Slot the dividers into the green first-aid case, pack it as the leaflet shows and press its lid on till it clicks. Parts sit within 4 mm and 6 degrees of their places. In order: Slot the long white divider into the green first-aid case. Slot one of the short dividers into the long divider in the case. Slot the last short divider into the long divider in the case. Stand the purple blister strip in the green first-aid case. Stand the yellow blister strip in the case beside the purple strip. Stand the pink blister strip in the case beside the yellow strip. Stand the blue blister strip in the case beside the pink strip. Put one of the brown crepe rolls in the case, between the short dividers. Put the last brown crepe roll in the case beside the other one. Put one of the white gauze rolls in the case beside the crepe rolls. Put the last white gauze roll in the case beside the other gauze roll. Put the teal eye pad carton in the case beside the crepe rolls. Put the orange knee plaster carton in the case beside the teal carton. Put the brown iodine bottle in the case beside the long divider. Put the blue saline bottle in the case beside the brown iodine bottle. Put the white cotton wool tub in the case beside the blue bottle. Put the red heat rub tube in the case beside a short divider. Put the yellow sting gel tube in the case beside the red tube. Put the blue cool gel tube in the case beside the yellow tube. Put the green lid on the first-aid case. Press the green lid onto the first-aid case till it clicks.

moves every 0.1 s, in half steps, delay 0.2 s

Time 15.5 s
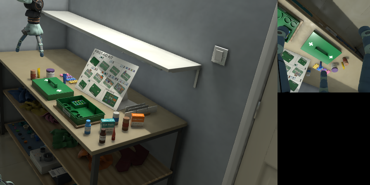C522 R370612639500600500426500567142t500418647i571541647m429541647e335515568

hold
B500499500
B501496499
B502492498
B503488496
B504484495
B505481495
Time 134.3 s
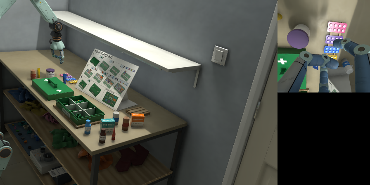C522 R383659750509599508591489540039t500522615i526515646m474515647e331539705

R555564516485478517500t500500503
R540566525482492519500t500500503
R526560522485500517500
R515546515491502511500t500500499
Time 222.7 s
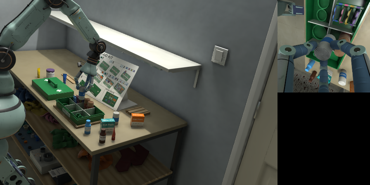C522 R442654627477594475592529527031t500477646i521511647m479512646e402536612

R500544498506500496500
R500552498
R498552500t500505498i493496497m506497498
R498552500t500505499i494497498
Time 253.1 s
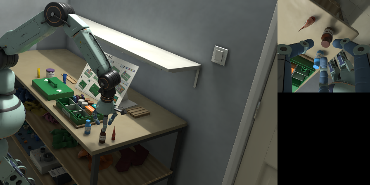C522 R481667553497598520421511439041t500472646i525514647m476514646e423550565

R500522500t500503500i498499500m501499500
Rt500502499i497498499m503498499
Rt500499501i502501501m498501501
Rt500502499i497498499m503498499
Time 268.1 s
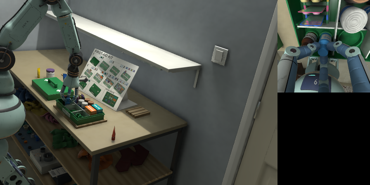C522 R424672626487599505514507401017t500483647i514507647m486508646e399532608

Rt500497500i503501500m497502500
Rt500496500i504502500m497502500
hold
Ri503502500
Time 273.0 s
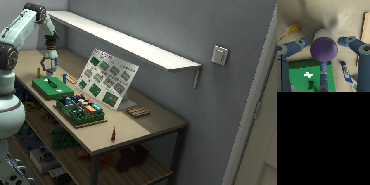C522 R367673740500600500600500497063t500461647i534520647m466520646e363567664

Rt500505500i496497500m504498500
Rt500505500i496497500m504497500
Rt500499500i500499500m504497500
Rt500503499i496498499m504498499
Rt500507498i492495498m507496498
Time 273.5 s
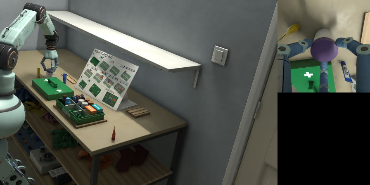C522 R367673740500600500600500497054t500465647i531518647m470517647e363567664

Rt500511497i488494496m510494496
hold
Rt500509497
Rm510494497
Ri490493497
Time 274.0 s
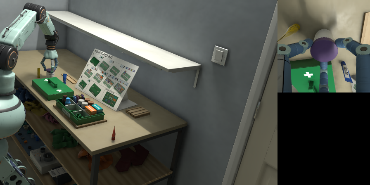C522 R367673740500600500600500497052t500467646i529517646m470517646e363567664

R500494500
R500470500
R502442500
R505416492500502500500
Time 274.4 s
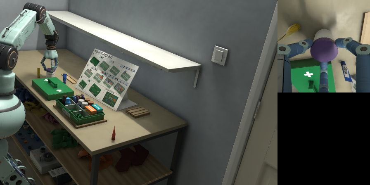C522 R367670740500600500600500497052t500467646i530517646m470517646e363566664

R510404481498504500500
R524412454498512500500
R540428427500520500500
R552452404500524500500
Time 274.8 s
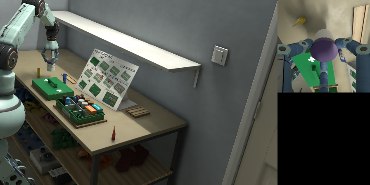C522 R370652735500600500600500493052t500467646i530517646m470517646e364554656

R559474386498528500500
R564490381498532500500
R564498381498532500500
R564500379498532500500
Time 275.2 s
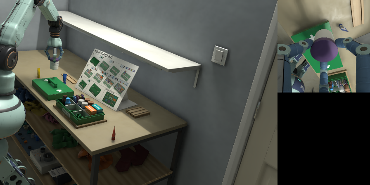C522 R382645712500600501596500472052t500467646i530517646m470517646e370537639

R564498379498532500500
R564498379498530500500
R564500379498530498500
R564500379498532498500
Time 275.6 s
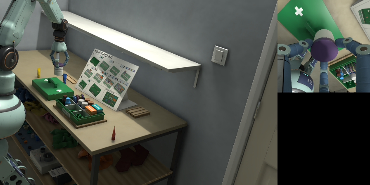C522 R396645685500600501587501451052t500467646i530517646m470517646e374527622

R564498381498532500500
R564498381498530500500
R564500381498530498500
R566500381498532498500
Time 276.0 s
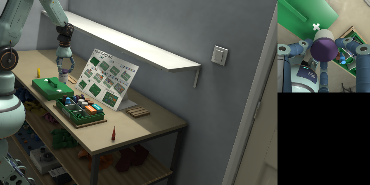C522 R408645662500600501575501434052t500467646i530517646m470517646e374522611

R566500379498532500500
R564502383498530500500
R561510387498528498500
R554526402498526498500
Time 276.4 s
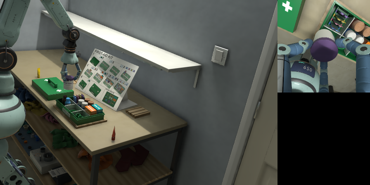C522 R423645633500600501555501416052t500467646i530517646m470517646e375519598

R545542419498520500500
R530558446498514500500
R518568471
R507564489498502498500
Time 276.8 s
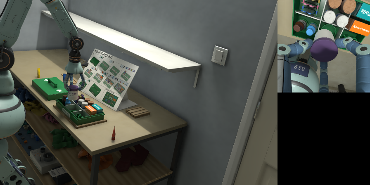C522 R433653615500600501541501409052t500467646i530517646m470517646e383522597

R502550496
R500528500
hold
hold
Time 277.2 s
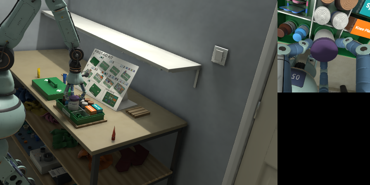C522 R434664613501600500540500408052t500467646i530517646m470517646e393526600

R500500500
R500504500
R500520500
R500536500
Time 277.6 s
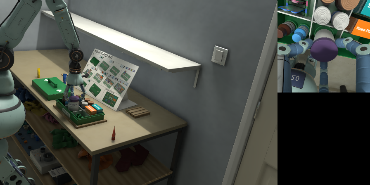C522 R434665613501600500540500408052t500467646i530517646m470517646e393526601

R500538500
R500528500
R500514500500500500500
hold
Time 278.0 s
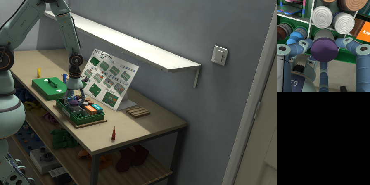C522 R434671614501600500540500408052t500467646i530517646m470517646e398530602

hold
Rt500506499i492495498m508495498
Rt500502499i497498499m503498499
Rt500499500i501501500m499501500
Rt500497500i503502500m497502500
Rt500497500i503502500m497502500
Rt500497500
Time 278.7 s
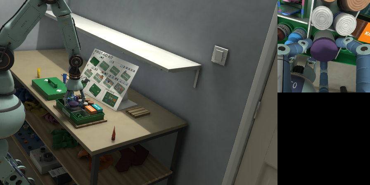C522 R434672614501600500540500408056t500465646i531518646m469518646e399531603

hold
Rt500498500m499500500
R500496500
R502472500
R506446495500496500500
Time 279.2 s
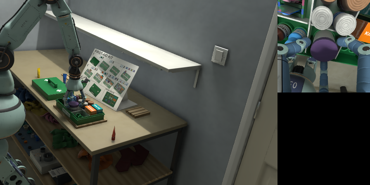C522 R434672614501600500540500408061t500461646i533519646m467519646e399531603

R528436476500482500500
R554438456500466502500
R579458438498452502500
R594480427498442500500
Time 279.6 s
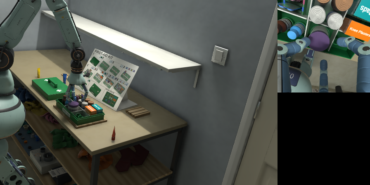C522 R440659608500600501552500415062t500461646i533519646m466519646e392525597

R599494420500436500500
R601500416500434500500
R603502418498436500500
R601502420498436500500
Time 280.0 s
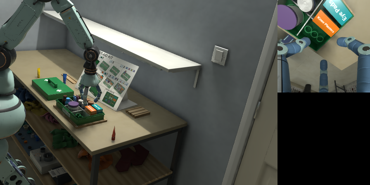C522 R458656594500600501581501442062t500461646i533519646m466519646e399528592

R599502420498436498500
R597504422500438498500
R590510429500442500500
R579518436498448500500
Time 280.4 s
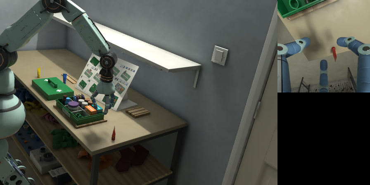C522 R483656574499600501600501491062t500461646i533519646m466519646e416540582

R554528458498466498500
R526532480500484498500
R509522493500494498500
hold
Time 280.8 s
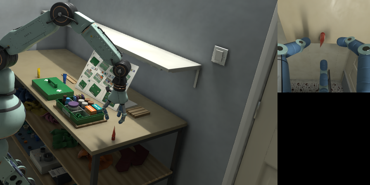C522 R495662564499600500598501518062t500461646i533519646m466519646e425550577

hold
hold
R500498496498496500500t500511500i490494500m510494500
R501500492498492498500
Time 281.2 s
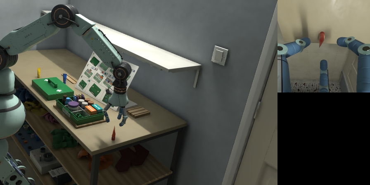C522 R495663564500600500598500519062t500461646i533519646m466519646e425551577

R500506494t500512500i490494500m510494500
R498514498500498500500t500502499i497498499m503498499
R500526500t500506498i493496497m507496497
R500534500t500501500i499499500m501499500
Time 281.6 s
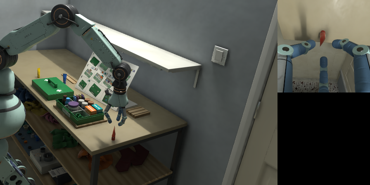C522 R495663562501600500597500523038t500473646i524514647m476514646e425551576

R500536500t500504500i495497499m504498499
R500530500t500504499i494497498m505497498
R500518500t500499500i500500501m500500501
Rt500502500i497499500m503499500
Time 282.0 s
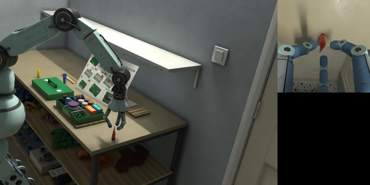C522 R495671562500600500597500523028t500477645i518511645m481511645e428555576

Rt500499501i502501501m498501501
Rt500503500i496498499m503498499
Rt500503501i498499501m501499501
hold
Rt500503501i499499502m501499502
